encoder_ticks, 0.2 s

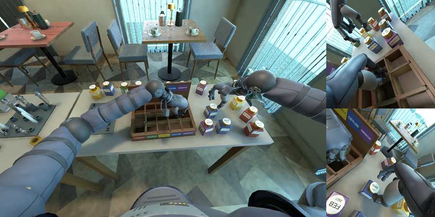R joints 61 74 -64 121 -119 62 -143, 499 -291 117, 0 0 -100, 97 22 0, 42, tips 15 18 124, 23 75 125, 7 76 125, -10 40 66, -22 39 60. L joints 59 11 -68 89 67 -63 -18, 488 -120 48, 5 -4 -100, -10 99 -5, 0, tips 16 -38 124, 24 -51 126, 7 -53 125, -10 -43 56, -22 -42 51. Torso joints 666. Base. Head -5 51. Camera 125 -7 552, 63 -5 -77, -9 -100 0
2743,2888,1321,3427,696,2751,427,42,15,18,124,23,75,125,7,76,125,-10,40,66,-22,39,60,2716,2176,1269,3060,2813,1327,1847,0,16,-38,124,24,-51,126,7,-53,125,-10,-43,56,-22,-42,51,666,0,0,2048,1992,2626

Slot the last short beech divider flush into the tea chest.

2743,2886,1321,3423,697,2750,424,43,15,18,124,23,75,125,6,76,125,-10,40,66,-21,40,59,2710,2175,1266,3049,2812,1334,1836,0,24,-80,99,15,-21,108,5,-37,115,-10,-43,55,-21,-41,51,666,0,0,2048,1993,2625
